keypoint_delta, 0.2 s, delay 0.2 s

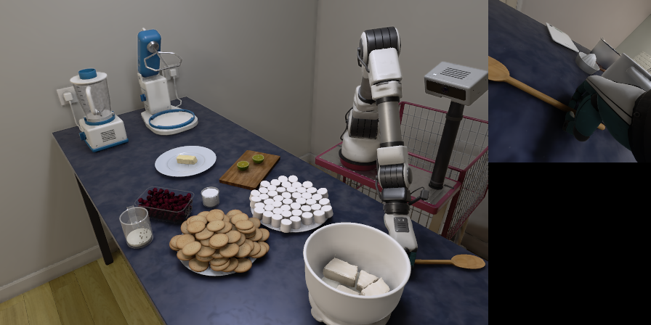R 381 737 681, -1 100 -9, -11 -9 -99, 0, tips 17 35 105, 20 55 108, 6 44 65, -10 42 57. Camera 739, -3 51 86, 100 5 0

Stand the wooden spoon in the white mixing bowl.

R512460497474498505475499505t503515492i502485490m500501498r500501499
